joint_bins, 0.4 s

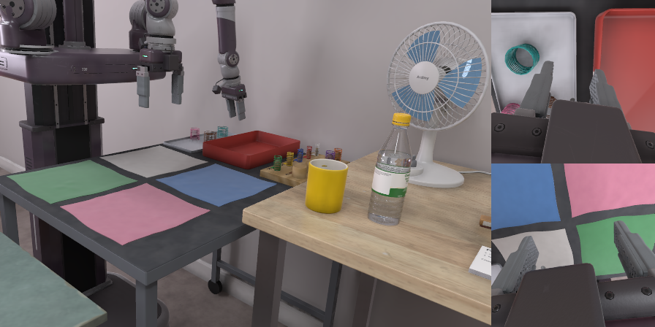R joints -31 21 19 113 0 27 31, 350 -12 245, 0 0 -100, 0 -100 0, 94. L joints 78 29 47 95 -4 -6 4, 137 554 111, 6 25 -97, 98 -20 1, 47. Torso joints 824. Base. Camera 1158 -701 421, -58 76 -30, 78 62 7

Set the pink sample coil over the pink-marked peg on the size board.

128 127 129 127 128 129 128 255 169 104 147 166 134 93 123 132 128 128 128 128
